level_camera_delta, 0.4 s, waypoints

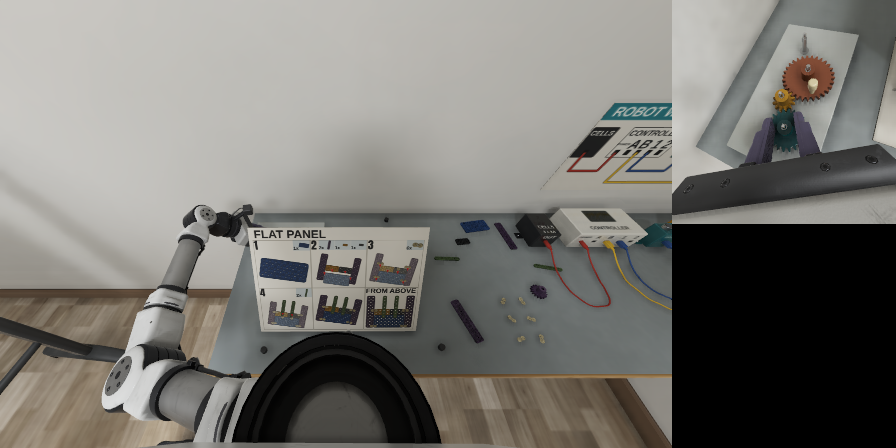R -236 639 504, 57 73 37, 54 0 -84, 27. Base. Camera 685, 0 76 65, 100 0 0

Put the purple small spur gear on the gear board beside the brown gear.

R531430499500500500512 B500500500
